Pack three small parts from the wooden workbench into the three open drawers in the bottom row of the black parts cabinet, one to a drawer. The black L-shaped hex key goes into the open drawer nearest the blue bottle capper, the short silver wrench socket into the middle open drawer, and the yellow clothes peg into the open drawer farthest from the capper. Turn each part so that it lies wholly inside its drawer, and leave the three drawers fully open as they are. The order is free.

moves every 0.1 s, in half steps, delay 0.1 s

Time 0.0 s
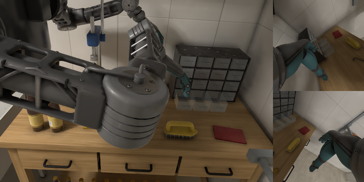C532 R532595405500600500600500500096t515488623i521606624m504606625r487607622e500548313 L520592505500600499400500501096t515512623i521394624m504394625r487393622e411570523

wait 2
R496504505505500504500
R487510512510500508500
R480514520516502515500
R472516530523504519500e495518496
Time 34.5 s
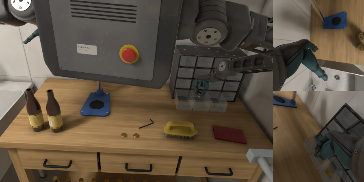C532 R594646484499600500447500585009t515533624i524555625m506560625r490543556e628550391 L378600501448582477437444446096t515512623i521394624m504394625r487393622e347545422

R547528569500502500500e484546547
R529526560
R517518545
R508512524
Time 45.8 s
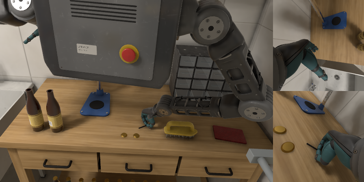C532 R522682454500600499449500586000t518536606i519551607m506543569r490541560e603593388 L378600501448582477437444446096t515512623i521394624m504394625r487393622e347545422

R500482500e511490506
R500476500m500500497r500501498
R500474500
R500474500
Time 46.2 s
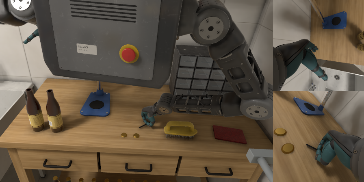C532 R522678454500600499449501586000t518536605i519551608m506543565r490542557e605591388 L378600501448582477437444446096t515512623i521394624m504394625r487393622e347545422

R499474502t501506498m500501498r500501499
R501476503
R500478500
R500486500
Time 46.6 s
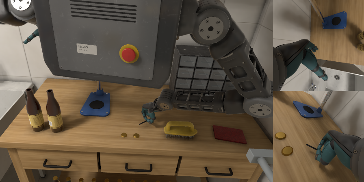C532 R522673454500600499449500586000t518536606i519552608m506544563r490543556e606589388 L378600501448582477437444446096t515512623i521394624m504394625r487393622e347545422

R500494500
hold
hold
R505474504
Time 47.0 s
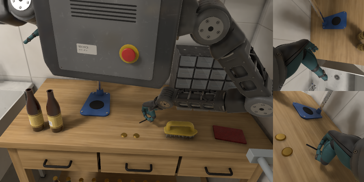C532 R522671454500600499449501586000t518536606i519552608m506544563r490543556e607588388 L378600501448582477437444446096t515512623i521394624m504394625r487393622e347545422

R511446511
R523422517501498498500
R533414521500498496500
R551422530500496494500
